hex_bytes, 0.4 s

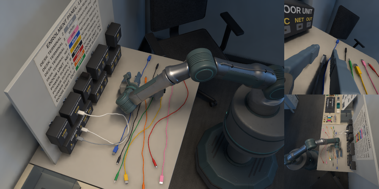R -35 1209 959, 19 35 92, 98 -13 -15, 36. Base. Camera 1254, -1 82 57, 100 1 0

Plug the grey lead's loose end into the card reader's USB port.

73379084A80E8007F9C64800800800
